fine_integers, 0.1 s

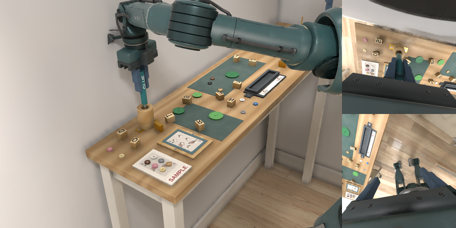R 347 63 1177, 0 0 -100, 0 -100 0, 110. L 269 654 1016, 0 -2 -100, 77 -64 1, 17. Base. Camera -677 561 1508, 85 1 -53, -2 -100 -6
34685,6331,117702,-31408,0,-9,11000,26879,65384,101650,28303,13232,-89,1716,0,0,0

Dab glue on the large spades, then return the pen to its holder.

34648,6299,117717,-31408,0,-2,11000,26876,65378,98550,28340,13241,-26,1110,19,-10,3
